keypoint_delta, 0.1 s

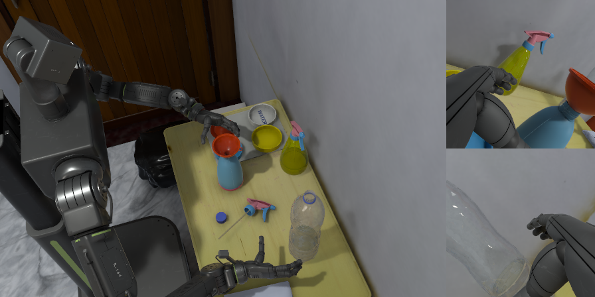R 58 1249 549, 65 4 76, 76 -12 -64, 81, tips 13 -26 94, 18 103 95, 3 103 97, -10 104 93, -24 100 76. L -111 1243 935, 24 25 -94, -97 0 -25, 81, tips 13 18 99, 18 -97 99, 4 -98 100, -10 -98 97, -24 -95 80. Base. Camera 2083, -7 81 58, 100 8 0

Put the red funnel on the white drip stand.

R485474518464538500472506540t500500500i500500500m500499500r500500501l500500500 L488458536499495499499494498t500500500i500499500m500500500r500500500l500500500 B500500500
